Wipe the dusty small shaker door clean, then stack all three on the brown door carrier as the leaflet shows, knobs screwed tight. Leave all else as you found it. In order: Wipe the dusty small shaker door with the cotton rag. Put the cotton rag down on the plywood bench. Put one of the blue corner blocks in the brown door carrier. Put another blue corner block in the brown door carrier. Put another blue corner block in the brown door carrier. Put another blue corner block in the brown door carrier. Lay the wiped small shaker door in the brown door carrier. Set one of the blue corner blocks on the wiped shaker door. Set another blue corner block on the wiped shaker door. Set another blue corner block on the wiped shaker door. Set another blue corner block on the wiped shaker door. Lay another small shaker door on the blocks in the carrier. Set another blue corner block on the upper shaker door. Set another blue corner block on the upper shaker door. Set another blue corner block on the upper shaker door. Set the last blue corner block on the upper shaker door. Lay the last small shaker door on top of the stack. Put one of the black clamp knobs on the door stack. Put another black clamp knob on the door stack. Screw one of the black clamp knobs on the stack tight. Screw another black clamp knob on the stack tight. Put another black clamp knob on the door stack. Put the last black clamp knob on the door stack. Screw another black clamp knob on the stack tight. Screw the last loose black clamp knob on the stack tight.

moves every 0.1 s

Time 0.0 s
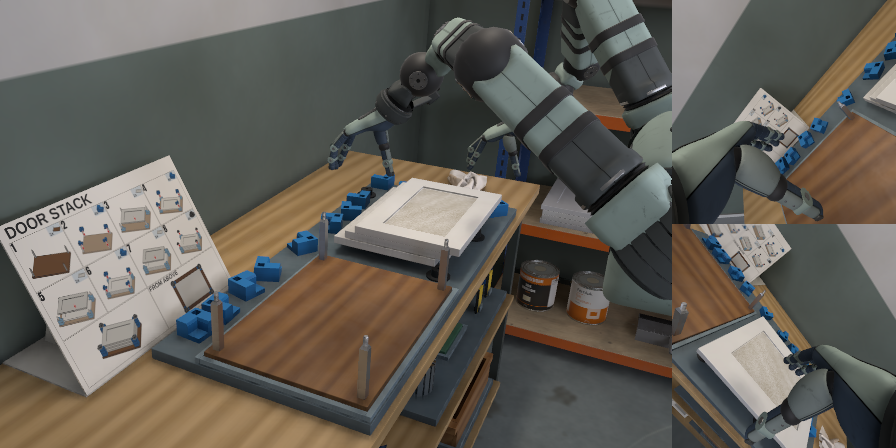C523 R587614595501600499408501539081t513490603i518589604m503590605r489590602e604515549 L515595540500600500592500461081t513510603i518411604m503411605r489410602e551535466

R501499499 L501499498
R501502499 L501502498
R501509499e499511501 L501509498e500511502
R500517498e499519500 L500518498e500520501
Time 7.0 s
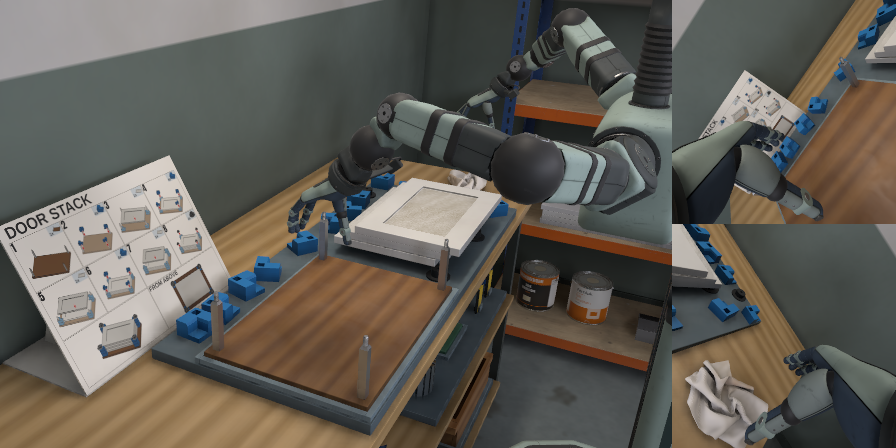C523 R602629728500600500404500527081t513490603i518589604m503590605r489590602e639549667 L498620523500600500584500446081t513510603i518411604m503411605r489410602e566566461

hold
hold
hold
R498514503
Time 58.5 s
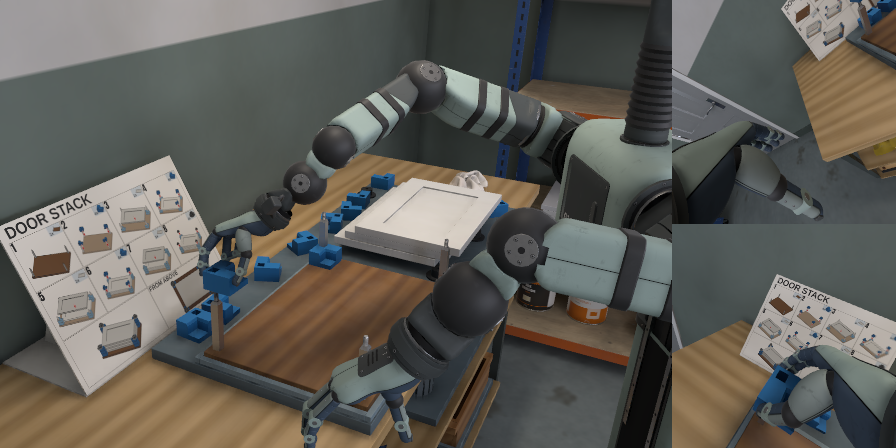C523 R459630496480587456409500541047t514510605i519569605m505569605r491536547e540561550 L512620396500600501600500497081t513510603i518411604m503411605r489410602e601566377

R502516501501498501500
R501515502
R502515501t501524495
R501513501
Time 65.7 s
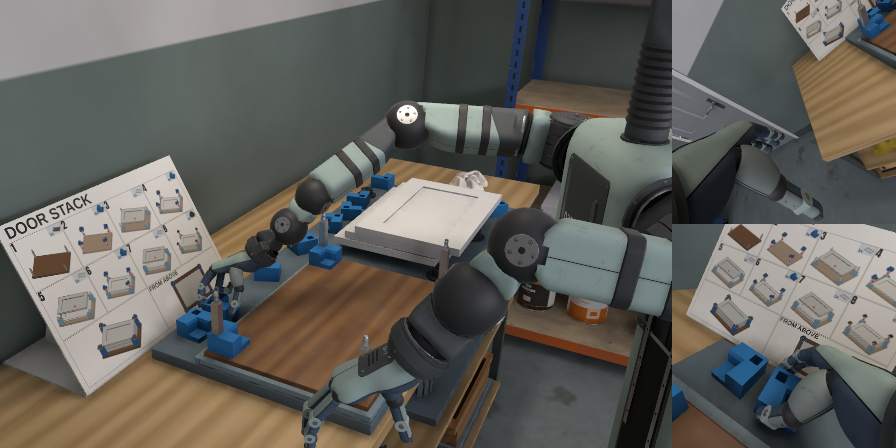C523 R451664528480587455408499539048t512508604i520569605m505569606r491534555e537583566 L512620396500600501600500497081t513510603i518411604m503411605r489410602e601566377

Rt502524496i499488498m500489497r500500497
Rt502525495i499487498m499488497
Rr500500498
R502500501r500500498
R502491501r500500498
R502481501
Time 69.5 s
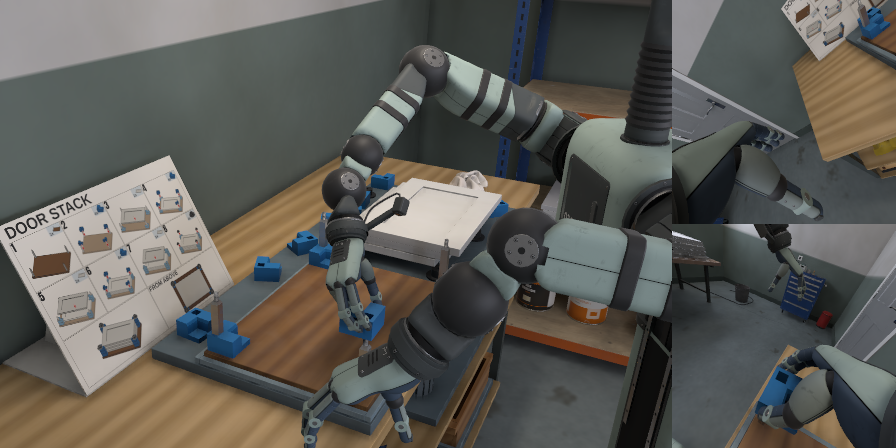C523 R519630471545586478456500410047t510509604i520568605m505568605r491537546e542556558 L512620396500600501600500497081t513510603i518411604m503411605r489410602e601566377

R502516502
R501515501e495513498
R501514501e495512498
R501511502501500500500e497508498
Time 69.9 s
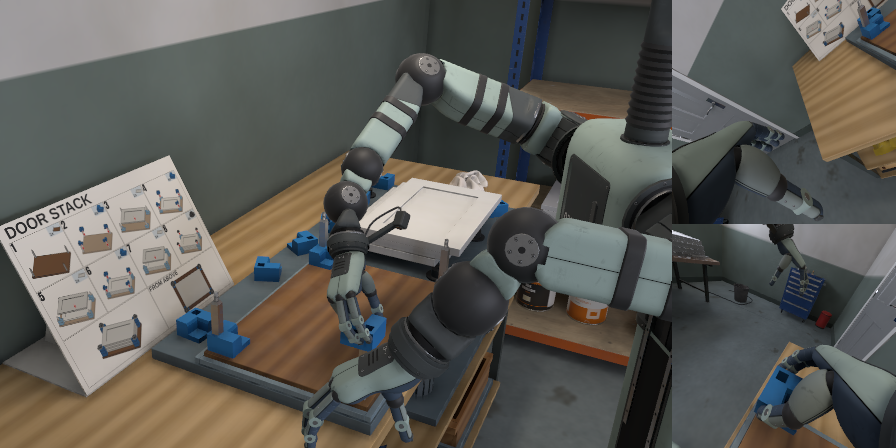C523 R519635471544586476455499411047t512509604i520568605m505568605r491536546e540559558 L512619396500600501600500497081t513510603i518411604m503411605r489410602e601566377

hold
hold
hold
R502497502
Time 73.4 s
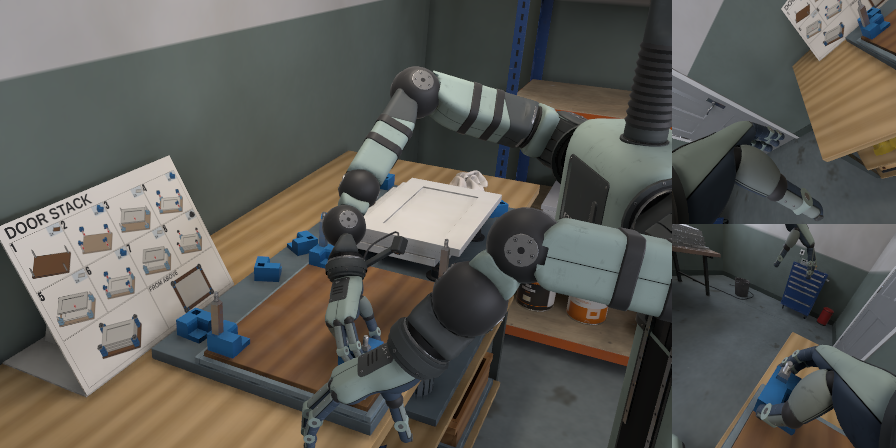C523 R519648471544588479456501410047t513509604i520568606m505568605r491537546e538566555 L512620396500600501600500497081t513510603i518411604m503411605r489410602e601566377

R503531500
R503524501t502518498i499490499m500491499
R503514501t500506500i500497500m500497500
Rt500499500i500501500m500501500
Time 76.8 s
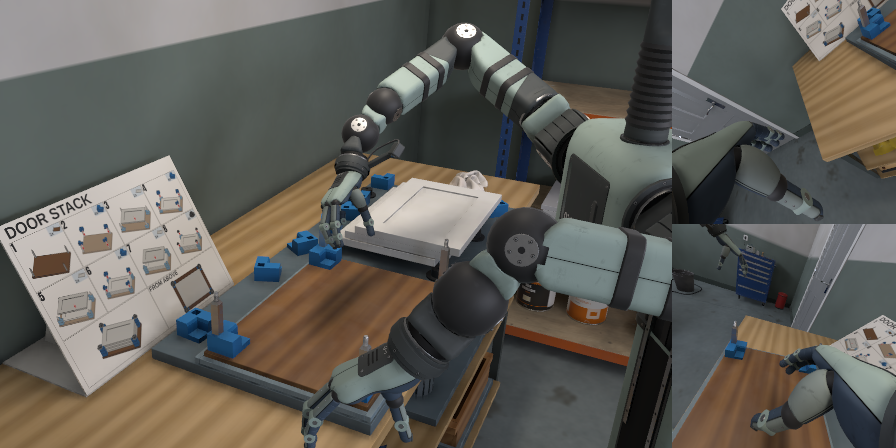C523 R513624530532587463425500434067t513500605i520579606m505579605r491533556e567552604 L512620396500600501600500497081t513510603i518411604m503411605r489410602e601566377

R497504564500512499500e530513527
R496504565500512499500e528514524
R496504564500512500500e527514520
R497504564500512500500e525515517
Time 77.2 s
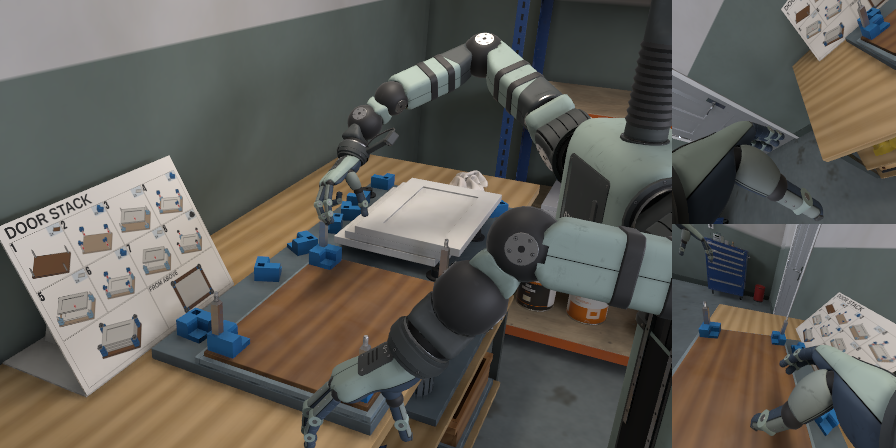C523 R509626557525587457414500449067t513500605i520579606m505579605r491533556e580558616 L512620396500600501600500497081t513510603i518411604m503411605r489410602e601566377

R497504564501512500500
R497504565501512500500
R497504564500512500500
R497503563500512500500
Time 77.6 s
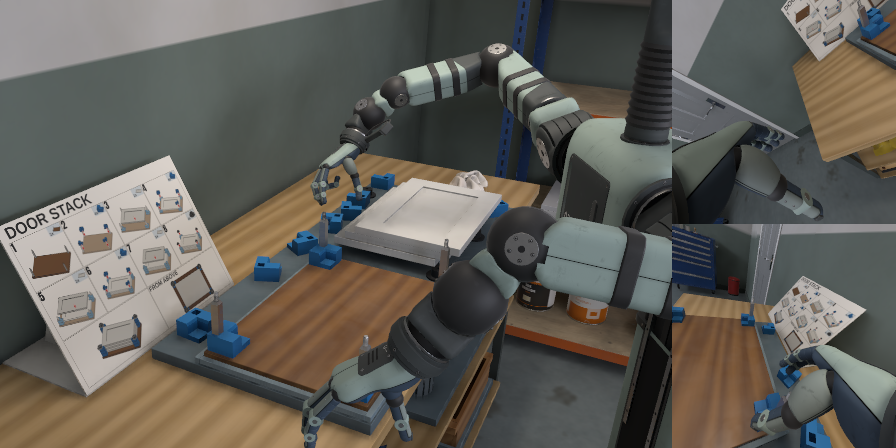C523 R506628585517587453406500466067t513500605i520579606m505579605r491533556e589564621 L512619396500600501600500497081t513510603i518411604m503411605r489410602e601566377

R498503561500512500500
R499503550500510500500
R499502535500507500500
R500501519
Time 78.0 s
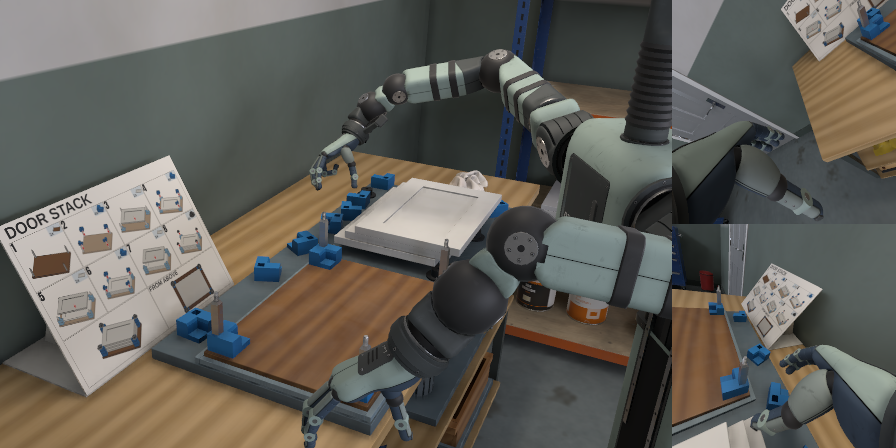C523 R504630605510586451402500479067t513500605i520579606m505579605r491533556e590567622 L512619396500600500600500497081t513510603i518411604m503411605r489410602e601566377

R501499506501501500500
hold
hold
hold
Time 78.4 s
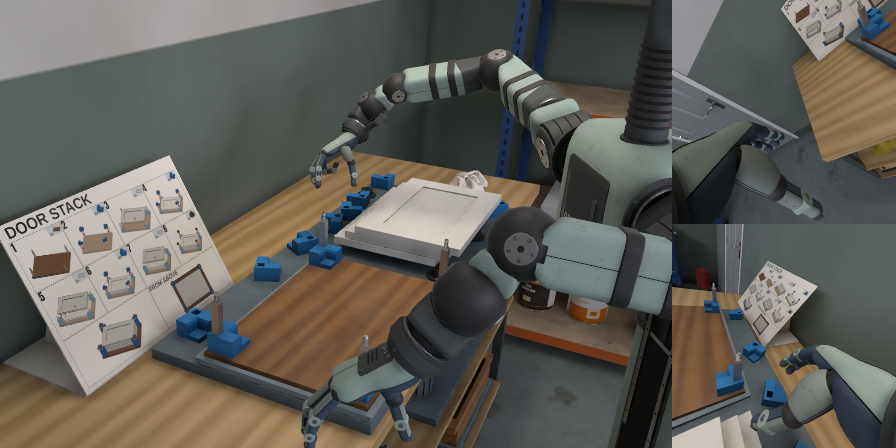C523 R504630608510587451402500481067t513500605i520579606m505579605r491533556e590567622 L512620396500600500600500497081t513510603i518411604m503411605r489410602e601566377

hold
R501499498
hold
R501499498
hold
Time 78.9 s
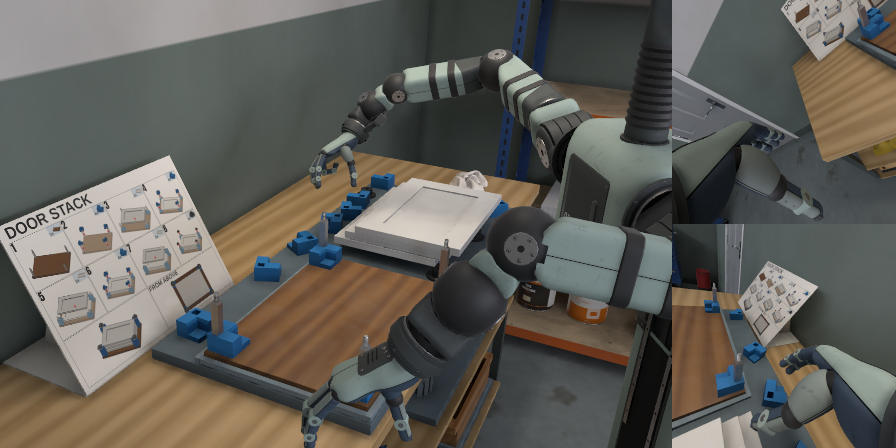C523 R504630608510587451402500481067t513500605i520579606m505579605r491533556e590567622 L512619396500600500600500497081t513510603i518411604m503411605r489410602e601566378

hold
hold
B500499497
B499496487
B497492472
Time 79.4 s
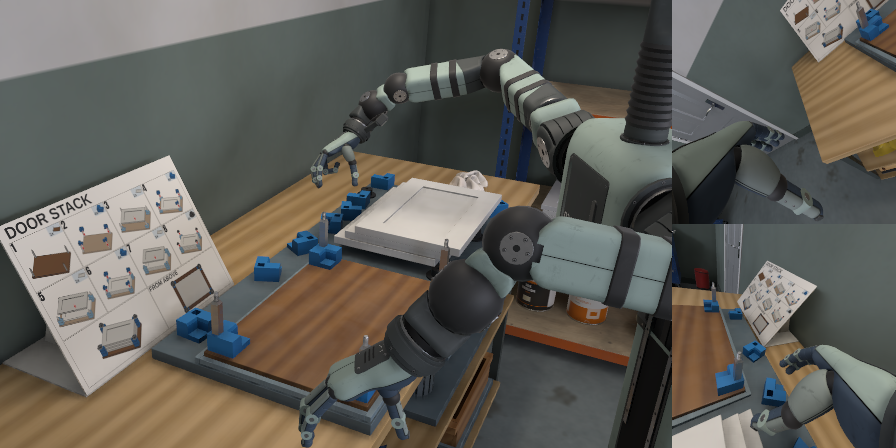C523 R505630610509587451402500482067t513500605i520579606m505579605r491533556e591567623 L510620398500600501600500496081t513510603i518411604m503411605r489410602e599566379

B496488458
B495485446
B494483437
B493481430
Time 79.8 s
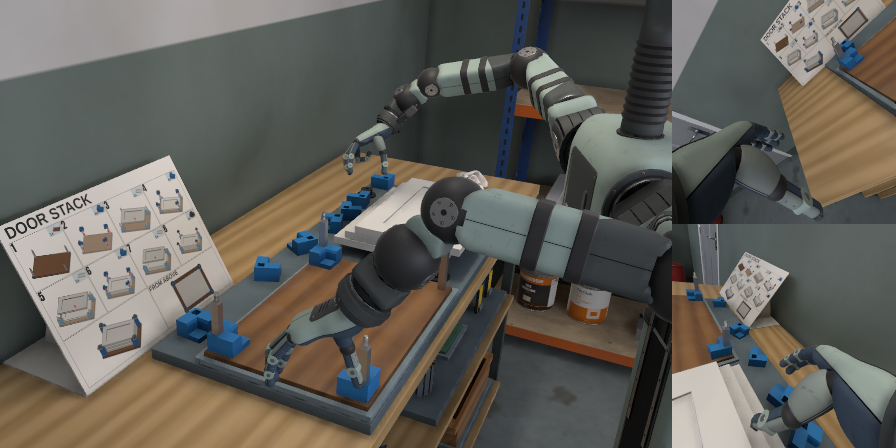C523 R525630635501587450400500497067t513500605i520579606m505579605r491533556e613567634 L498620425500600501598500480081t513510603i518411604m503411605r489410602e583566391

B492480427
B492479426
B493480430
B494482436
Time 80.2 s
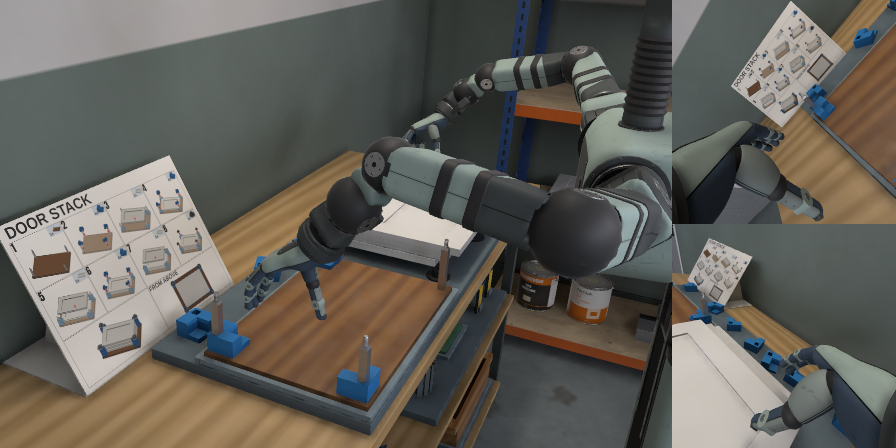C523 R560630664490587451402500519067t513500605i520579606m505579605r491533556e645567644 L487619464500600500591500459081t513510603i518411604m503411605r489410602e563566413

B494485445
B495488456
B497492470
B499496484
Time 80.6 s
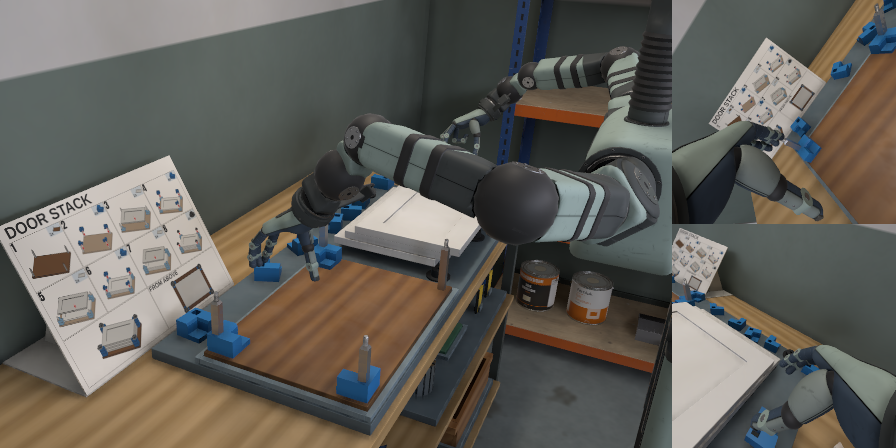C523 R584630677484587453405500532067t513500605i520579606m505579605r491533556e666567646 L486619490500600500585500447081t513510603i518411604m503411605r489410602e553566429

hold
hold
hold
hold
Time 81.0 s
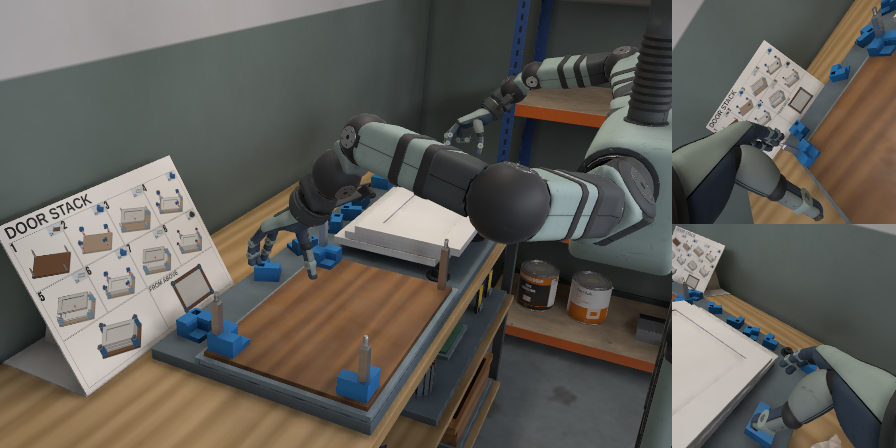C523 R585630678484587453406500533067t513500605i520579606m505579605r491533556e667567646 L485620491501600500585500447081t513510603i518411604m503411605r489410602e553566430

hold
hold
hold
R500501499
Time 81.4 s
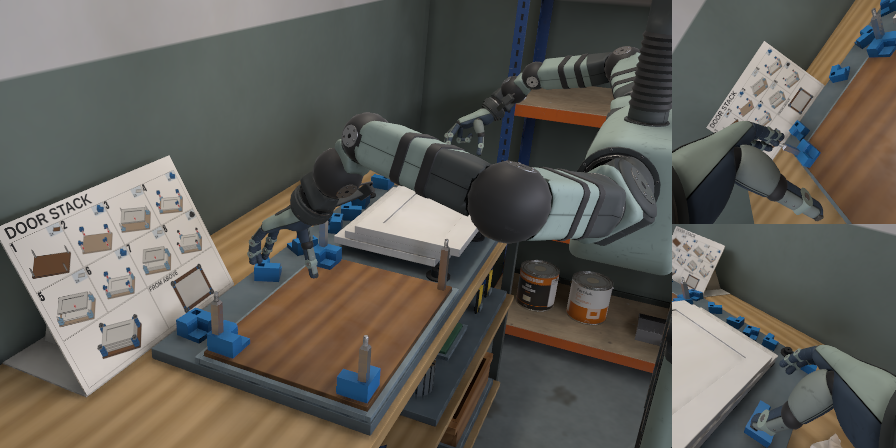C523 R585630678483587453406500533067t513500605i520579606m505579605r491533556e667567646 L485619491500600500585500447081t513510603i518411604m503411605r489410602e553566430

R499512498
R498525498
R497537498
R497542498
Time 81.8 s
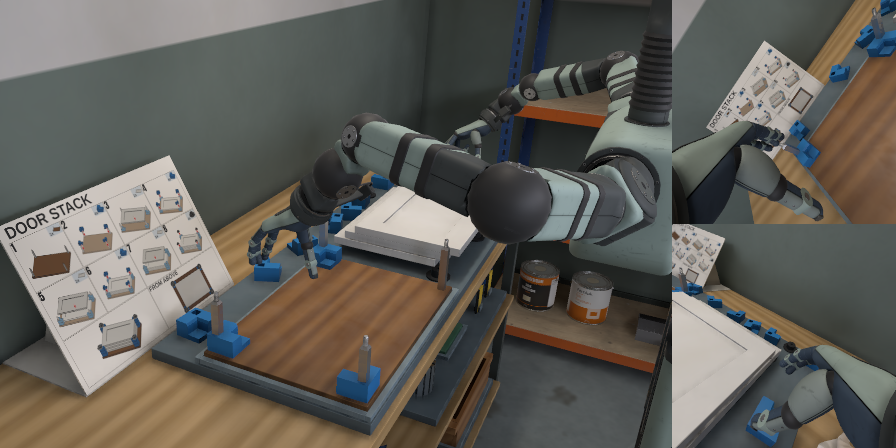C523 R584640677484587453406500533067t513500605i520579606m505579605r491533556e664571648 L485619491500600500585500447081t513510603i518411604m503411605r489410602e553566430

R498537498
R499526499
R500513499
hold
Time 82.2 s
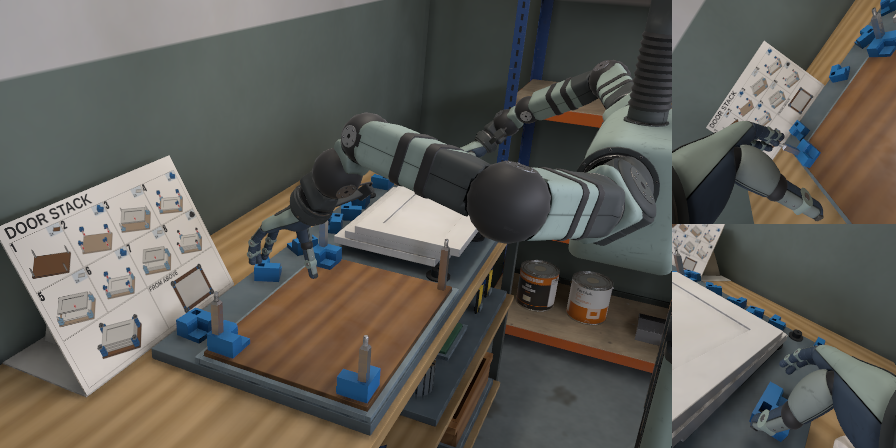C523 R583652677484587453406500533067t513500605i520579606m505579605r491533556e660575649 L485620491500600500585500447081t513510603i518411604m503411605r489410602e553566430

hold
hold
hold
R500508499
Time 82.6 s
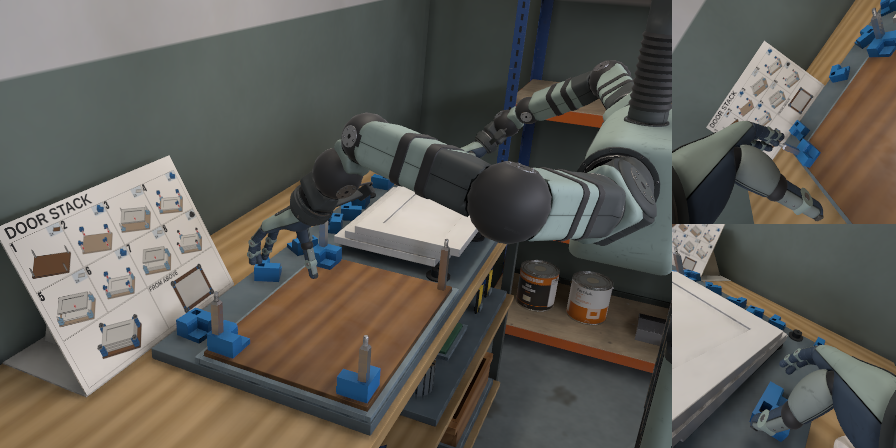C523 R583652677483587453406500533067t513500605i520579606m505579605r491533556e660575649 L485619491500600500585500447081t513510603i518411604m503411605r489410602e553566430

R499517498
R500521498
R500519499
R500516500
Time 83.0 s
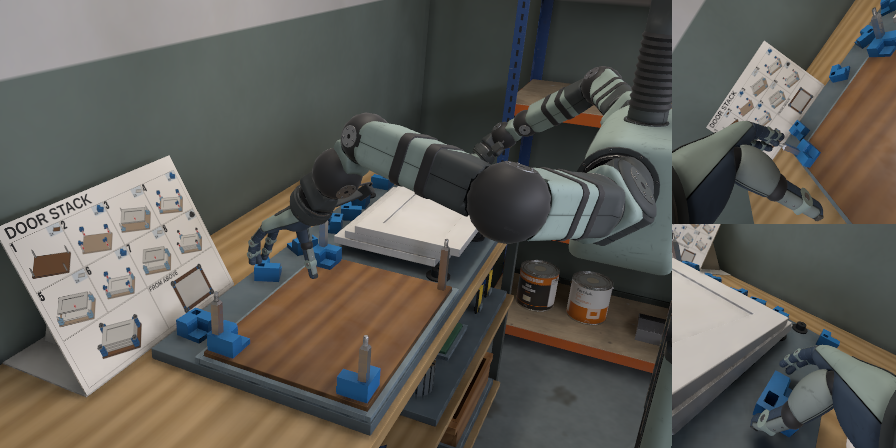C523 R583661677483587453406500533067t513500605i520579606m505579605r491533556e657579650 L485620491500600500585500447081t513510603i518411604m503411605r489410602e553566430

R500512499
R501507499
hold
hold
Rt500502500m500498500
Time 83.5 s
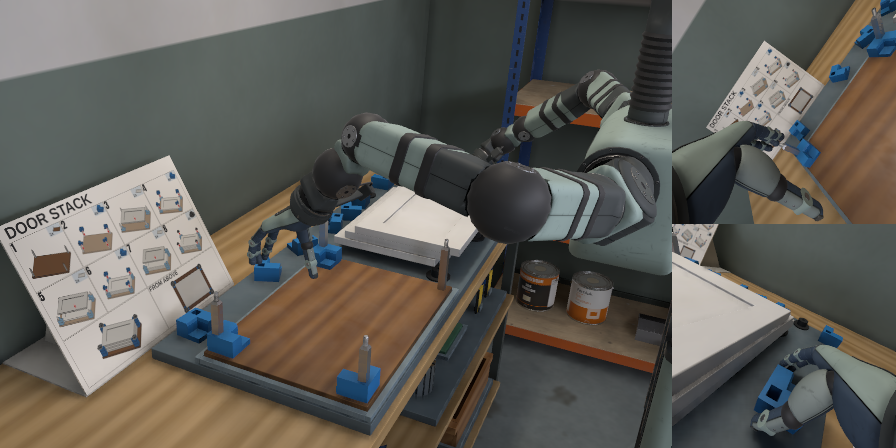C523 R583664677483587453406500533067t513500605i520579606m505579605r491533556e655581651 L485619491500600500585500447081t513510603i518411604m503411605r489410602e553566430

Rt500505500i500496500m500495500
hold
Rt500505500m500495500
Rt500505500i500496500m500495500
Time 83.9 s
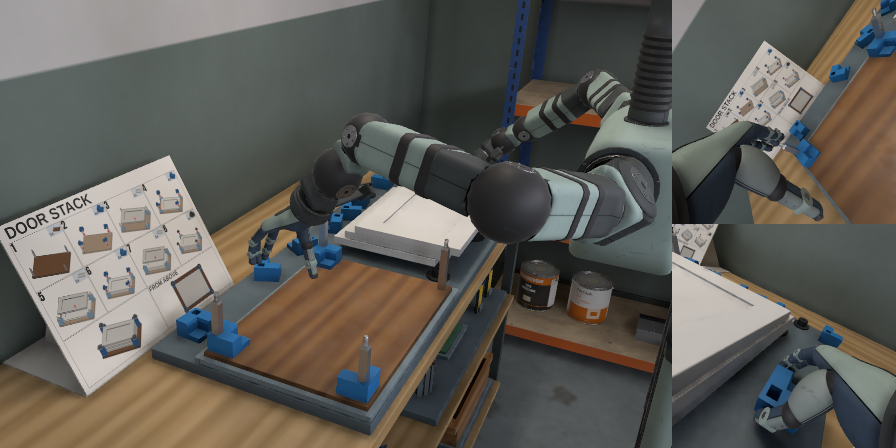C523 R583664677483587453406500533058t513504605i520575606m505574605r491533556e655581651 L485619491500600500585500447081t513510603i518411604m503411605r489410602e553566430

Rt500505500m500495500
Rt500504500i500497500m500495500
Rt499500500i500496500m500498500
Rt500499500i500496500m501500500
Ri500496500
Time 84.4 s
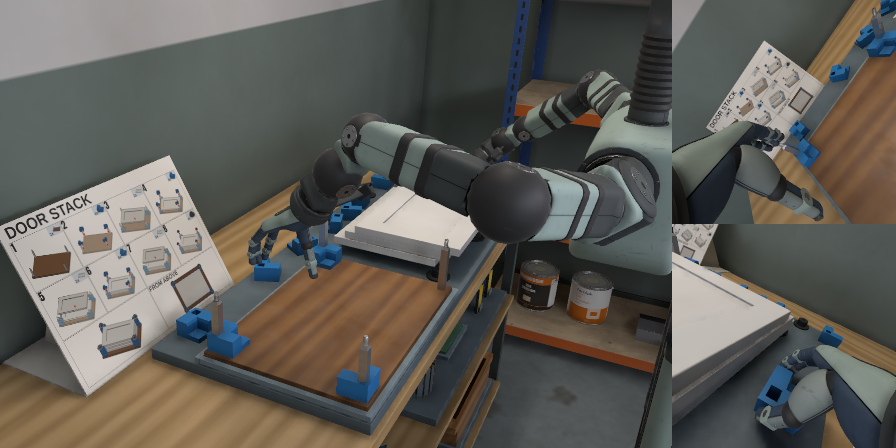C523 R583664677483587453406500533051t513506605i520570606m505570606r491533556e655581651 L485619491500600500585500447081t513510603i518411604m503411605r489410602e553566430

Ri500496500
Rt500505500i500499500m500497500r500501499
Rt501515499i499495499m499493498r500500498
Rt501524497i499491499m499489498r500500497
Rt501524496i499489498m500489497
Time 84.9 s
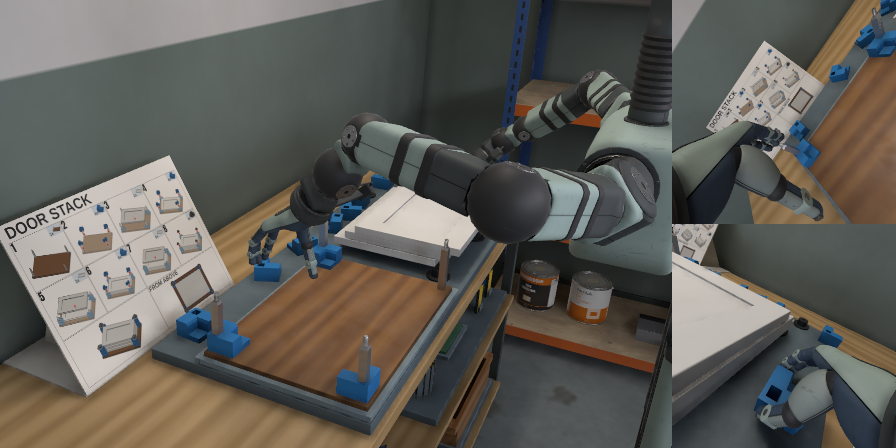C523 R583664677483587453406500533047t513509605i520568605m505569605r491534554e655581651 L485619491500600500585500447081t513510603i518411604m503411605r489410602e553566430

Rt501524495i499487498m500488497r500500498
R501497499m500487497r500500498
R501488499r500500498
R501479498t502524496r500500498
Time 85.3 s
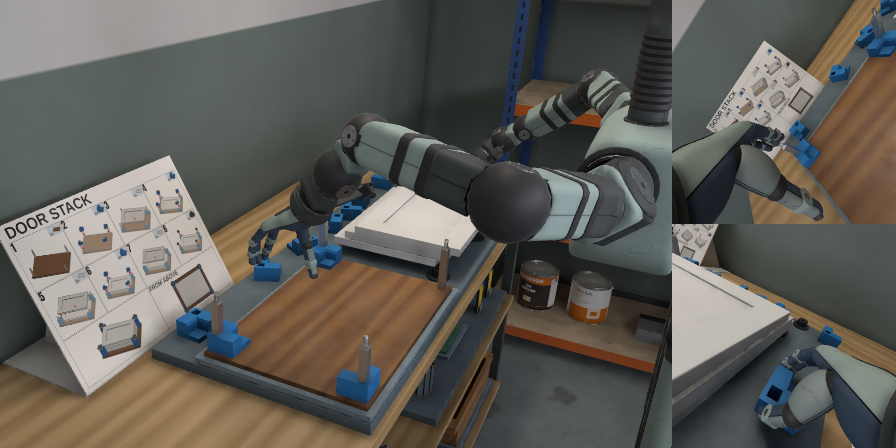C523 R583663677483587453406500533047t512509604i520568605m506568605r491534552e656580650 L485620491500600500585500447081t513510603i518411604m503411605r489410602e553566430

R501476499
R501479499r500501498
R501487499
R500494499
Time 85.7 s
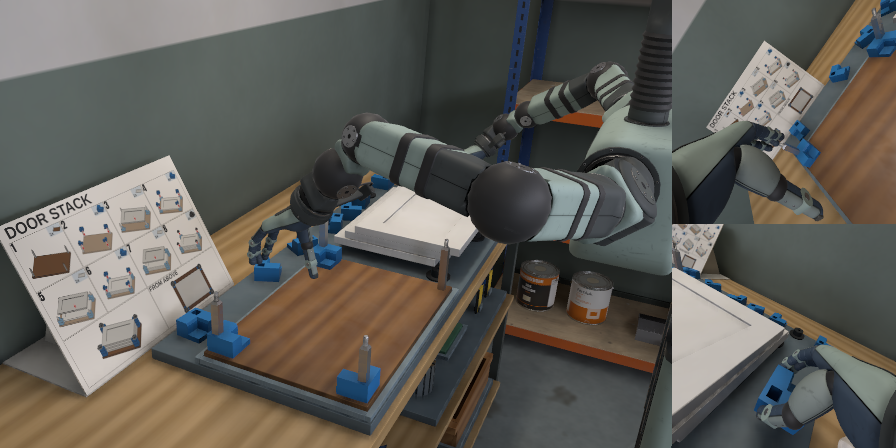C523 R583654677483587453406500533047t512509604i520568605m506568605r491534550e659576650 L485619491500600500585500447081t513510603i518411604m503411605r489410602e553566430

Rr500501498
hold
hold
R501482496500498500500
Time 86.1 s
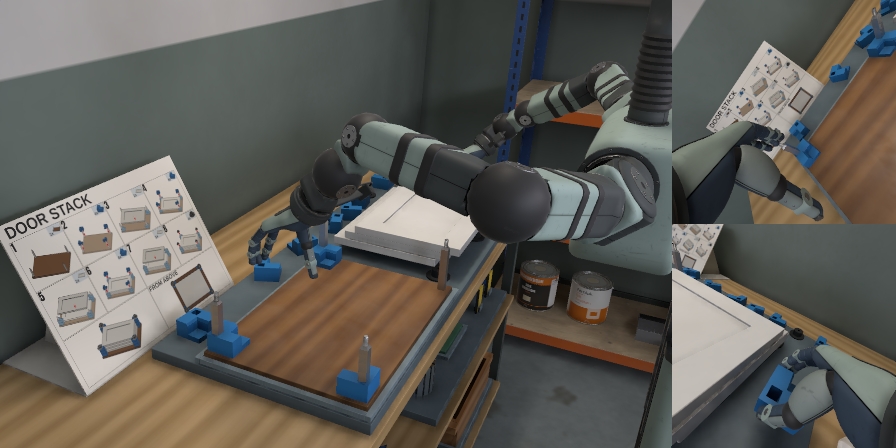C523 R583654677483587453406500533047t512509604i520568605m506568605r491535548e659576650 L485620491500600500585500447081t513510603i518411604m503411605r489410602e553566430

R499466489500496500500
R494463472500491500500
R489469455500486500500e507483495
R486479445501482499500e499486497
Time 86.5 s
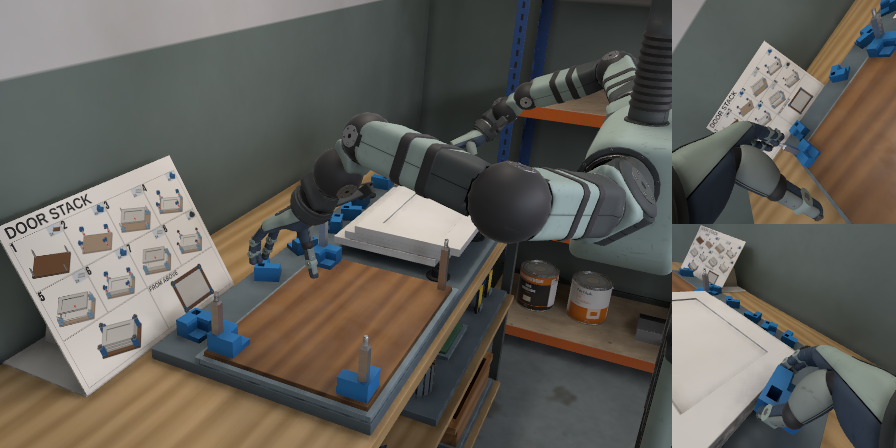C523 R580641666489587451402500521047t512509604i520568605m506568605r491535547e663569648 L485619491500600500585500447081t513510603i518411604m503411605r489410602e553566430

R485487441501480499500
R484492439500479500500
R484493438500479500500
R485493438500479500500
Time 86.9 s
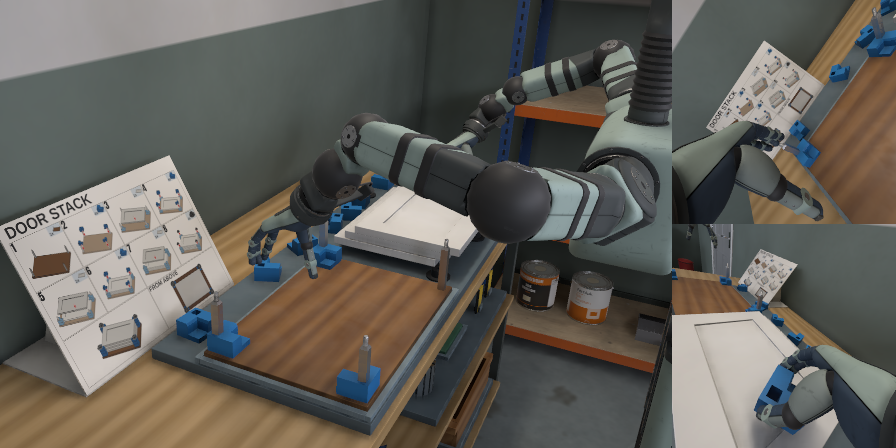C523 R575637640505587451400500491047t512509604i520568605m506568605r491535547e658563647 L485620491500600500585500447081t513510603i518411604m503411605r489410602e553566430

R485493438500480500500
R485494438500480500500
R484493439500480500500
R484493439500479501500
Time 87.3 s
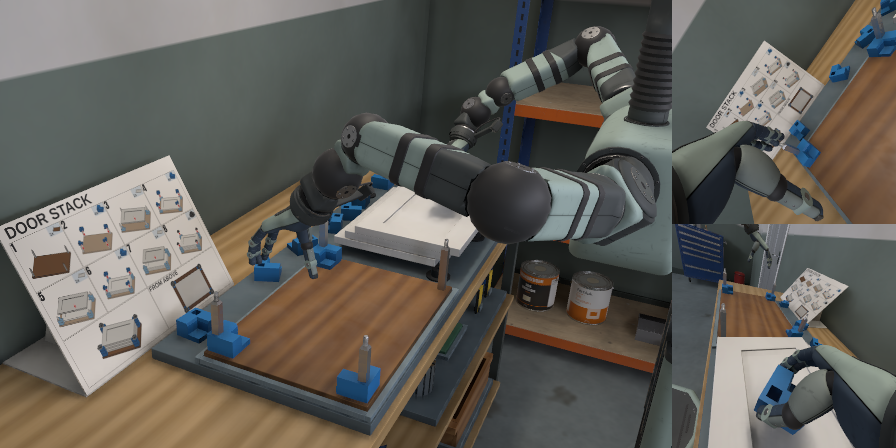C523 R570634614519587455408501461047t512509604i520568605m506568605r491535547e644556645 L485620491500600500585500447081t513510603i518411604m503411605r489410602e553566430

R485493439500480501500
R485494439500480500500
R485494439500480500500
R485493438500480501500e452497480
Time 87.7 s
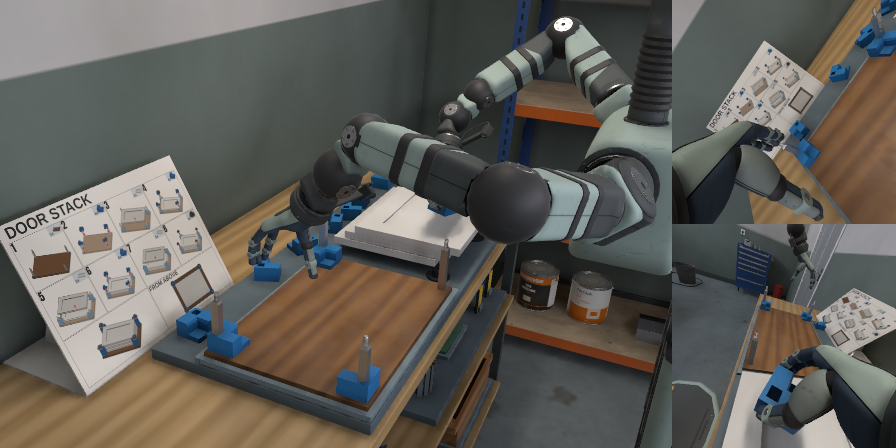C523 R564631587532587464424501435047t512509604i520568605m506568605r491535547e625550638 L485620491500600500585500447081t513510603i518411604m503411605r489410602e553566430

R485493438500480501500
R486493439499480500500
R487494442499481500500
R490497454500485501500
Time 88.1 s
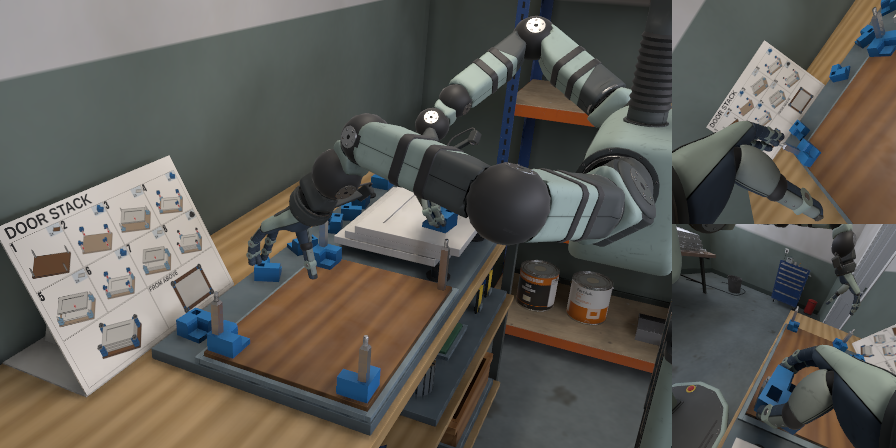C523 R559629561541587474447500415047t512509604i520568605m506568605r491535547e605550625 L485620491500600500585500447081t513510603i518411604m503411605r489410602e553566430

R493499467500490501500
R497500483500494501500
R500499495
hold
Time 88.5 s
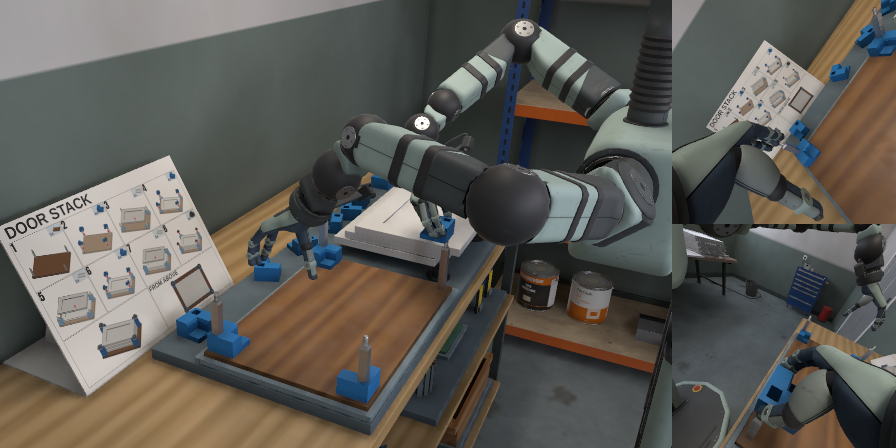C523 R557629552543588479456500410047t512509604i520568605m506568605r491535547e598550618 L485620491500600500585500447081t513510603i518411604m503411605r489410602e553566430

hold
hold
hold
hold
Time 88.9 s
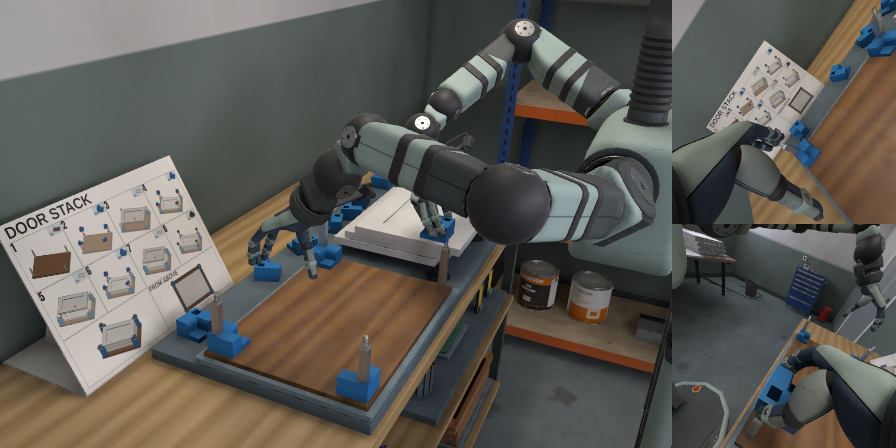C523 R557629552543588479456500410047t512509604i520568605m506568605r491535547e598550618 L485620491500600500585500447081t513510603i518411604m503411605r489410602e553566430

R502500501
R503500502
hold
hold
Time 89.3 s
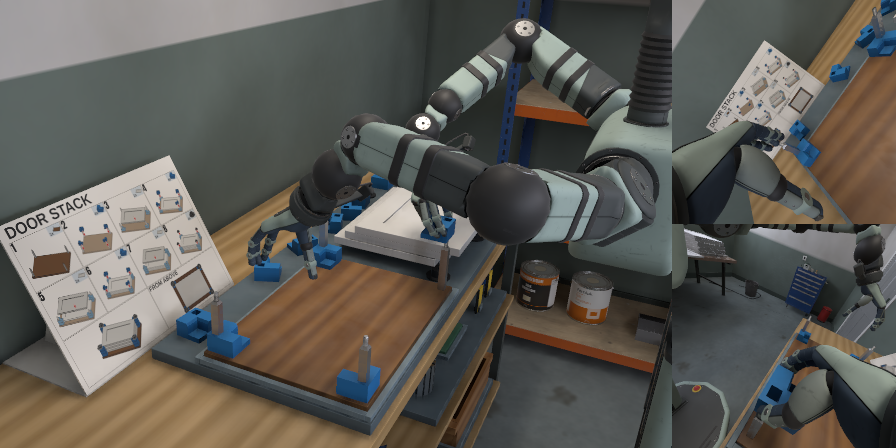C523 R557629552543588479456500410047t512509604i520568605m506568605r491535547e599550618 L485620491500600500585500447081t513510603i518411604m503411605r489410602e553566430

hold
R504505501
R506512502501500499500
R506516502
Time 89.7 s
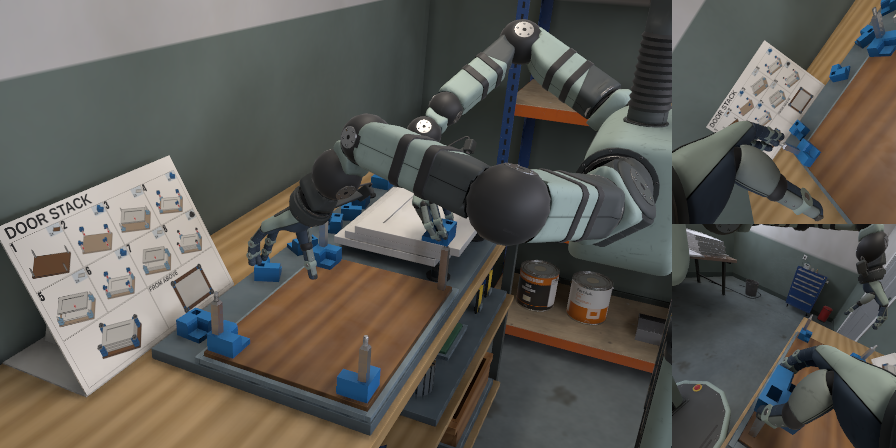C523 R558631553543588480456501410047t512509604i520568605m506568605r491535547e598551618 L485620491500600500585500447081t513510603i518411604m503411605r489410602e553566430

R503516501
R501515501
R501513501
R502509501
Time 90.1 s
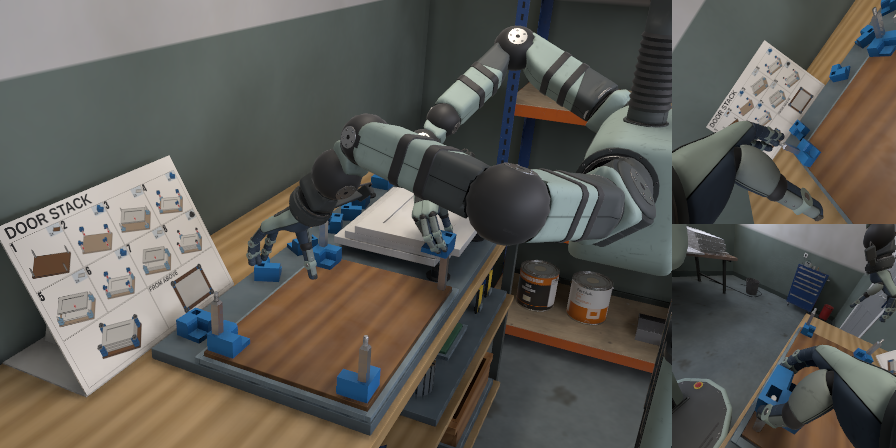C523 R558638553544588480456501410047t512509604i520568605m506568605r491535547e596554618 L485620491500600500585500447081t513510603i518411604m503411605r489410602e553566430

hold
hold
hold
R503514501
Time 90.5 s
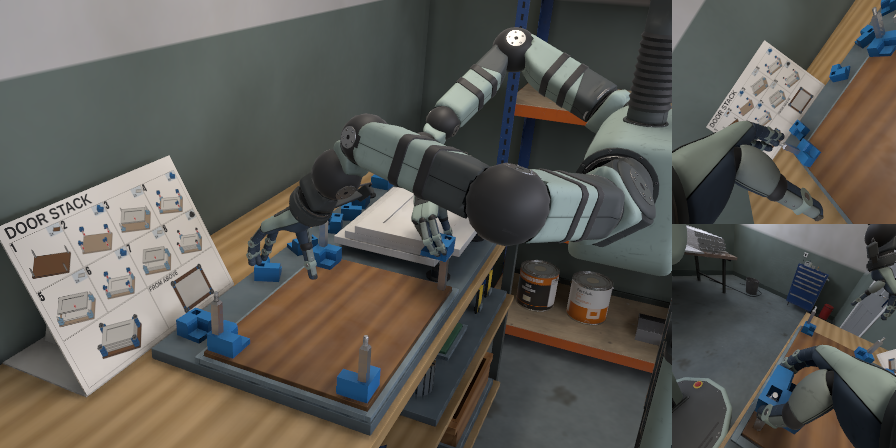C523 R558639553543588480456501410047t512509604i520568605m506568605r491535547e595555618 L485620491500600500585500447081t513510603i518411604m503411605r489410602e553566430

R502528501
R503536501
R503537501
R503532501
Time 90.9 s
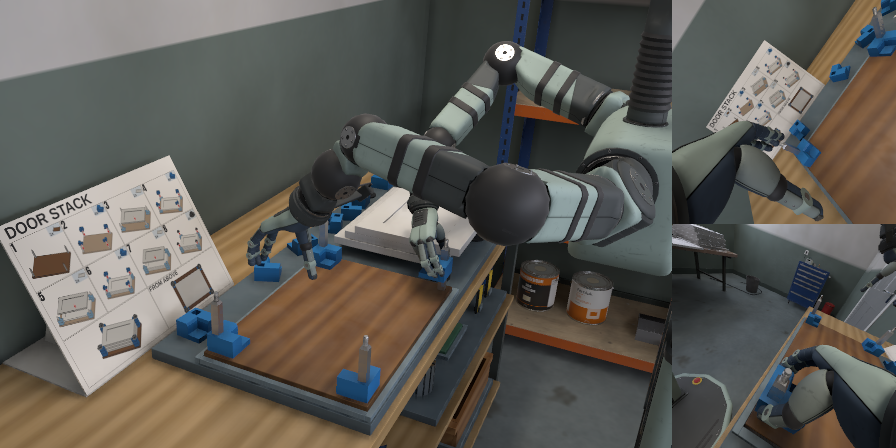C523 R558652553544588479456501410047t512509604i520568605m506568605r491535547e591563617 L485620491500600500585500447081t513510603i518411604m503411605r489410602e553566430

R503525501t502518497i499491499m500491498r500501499
R503513501t500506500i500497500m500497500r500501500
Rt500499500i500501500m500500501r500499500
Rm500501500r500499501
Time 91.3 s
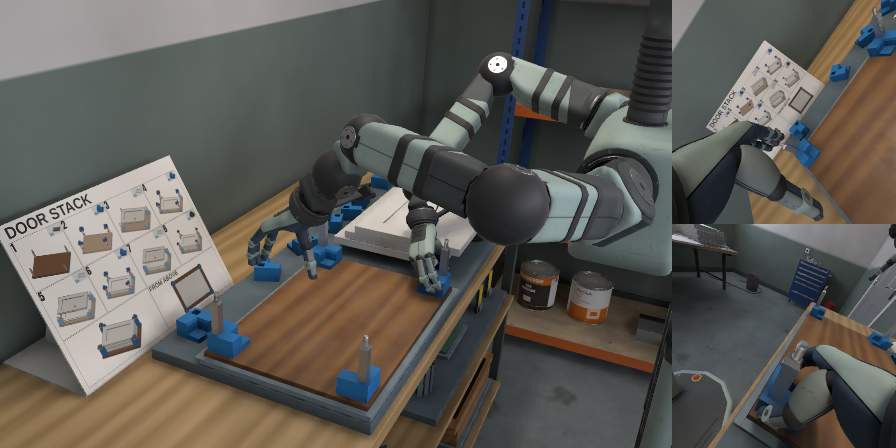C523 R558659553544588479456501410049t511508604i520569605m506570606r491536547e589567616 L485620491500600500585500447081t513510603i518411604m503411605r489410602e553566430

Rt501499500
R502500501i500501500m500500499
Rt500497500i500502500m500502500
Rt500494500i500506500m500506500r500500502
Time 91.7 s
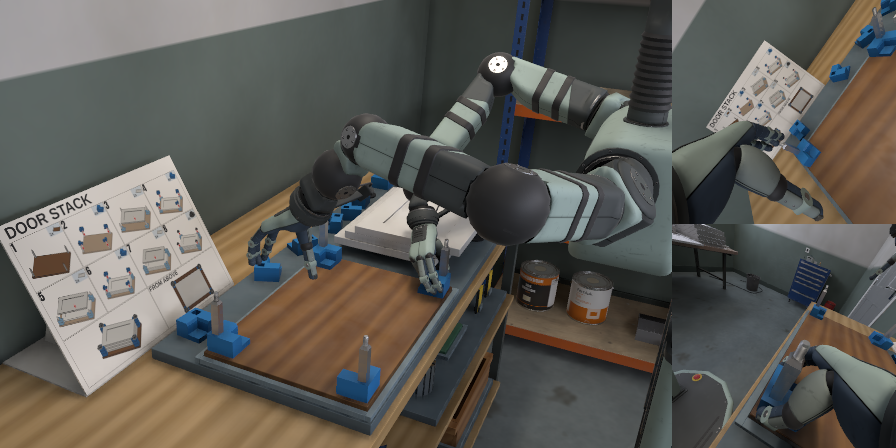C523 R559659553544588480456501410052t512507604i520571605m506572605r491535548e589567616 L485620491500600500585500447081t513510603i518411604m503411605r489410602e553566430

Ri500507500m500507500r500499504
Rt501496500i500504500m500504500r500499505
Rt501499500m500501500r500499505
Rm500499500
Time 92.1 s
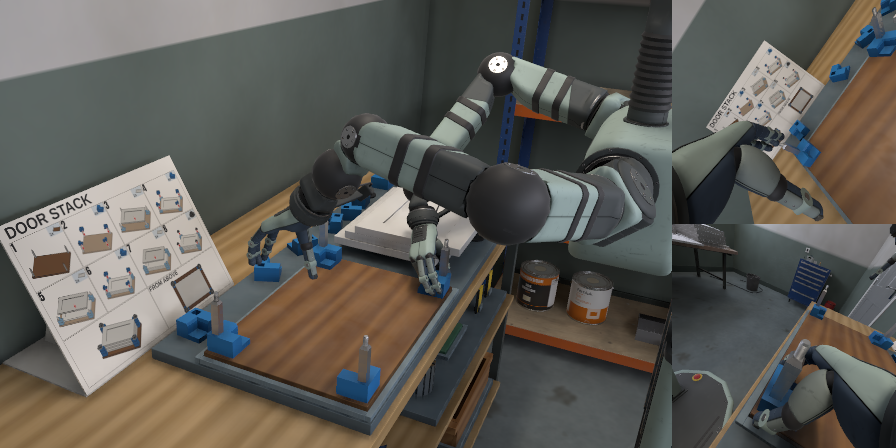C523 R559659553544588480456501410063t512502604i520577605m506578605r491534552e589567616 L485620491500600500585500447081t513510603i518411604m503411605r489410602e553566430

Rr500500502
hold
Rr500500501
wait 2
R501485500e504493503
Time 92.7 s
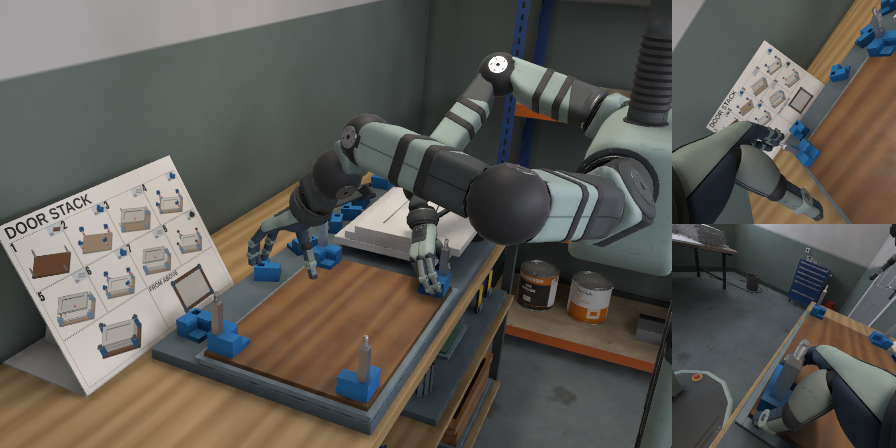C523 R559658553544588480456501410063t512502604i520577605m506577605r491534555e589567616 L485620491500600500585500447081t513510603i518411604m503411605r489410602e553566430

R501469500e509484505
R501455500
R503451500
R502456500
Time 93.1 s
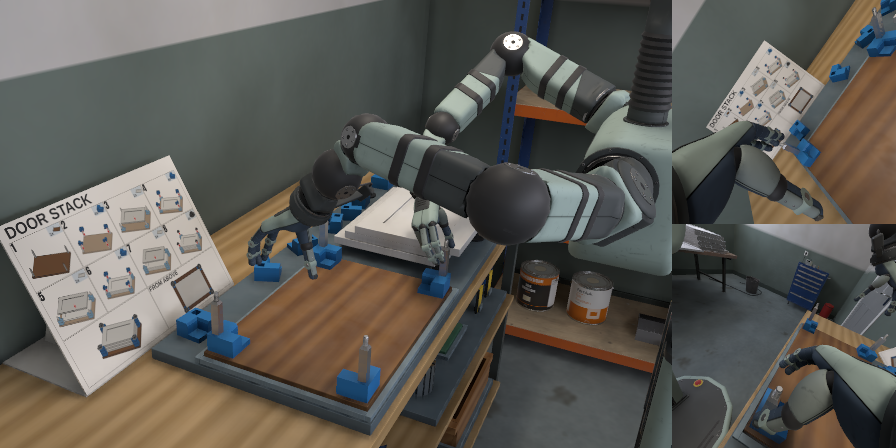C523 R559640553543588480456501410063t512502604i520577605m506577605r491534555e594557618 L485620491500600500585500447081t513510603i518411604m503411605r489410602e553566430

R502469500
R501483501
hold
R501499500
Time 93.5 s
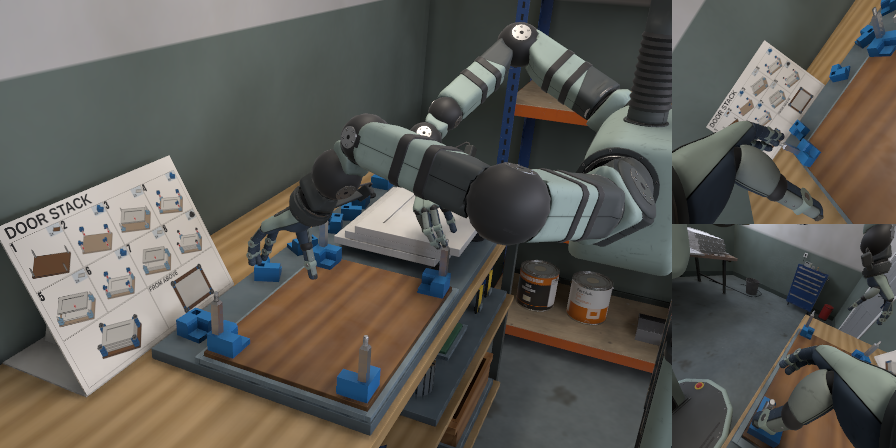C523 R559634553544588480456501410063t512502604i520577605m506577605r491534555e597552619 L485620491500600500585500447081t513510603i518411604m503411605r489410602e553566430

hold
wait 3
Rt500497500i499504500m499502500r500499504
Rt500493500i499508500m499506500r500500520
Rt500490499i498508500m498510500r498522542
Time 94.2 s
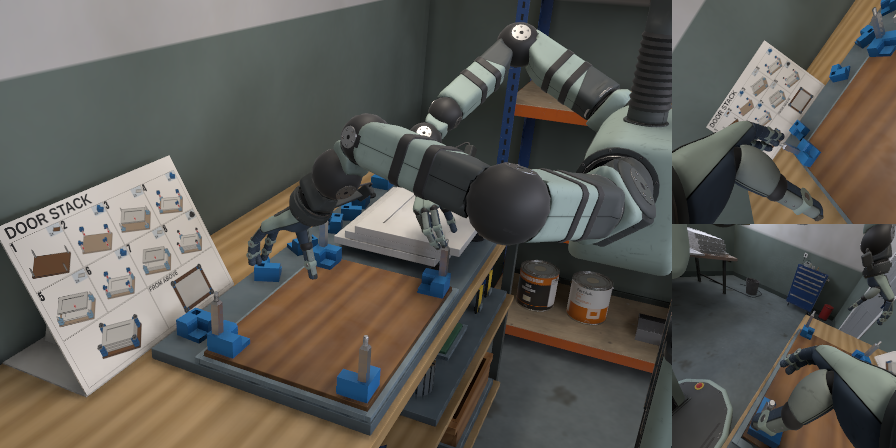C523 R559634553544588480456501410069t512499604i519581605m505579605r492532562e597552618 L485620491500600500585500447081t513510603i518411604m503411605r489410602e553566430

Rt500491499i498508499m498510500r498552541
Rm499507500r499551525
Rr500536505
Rr500515498
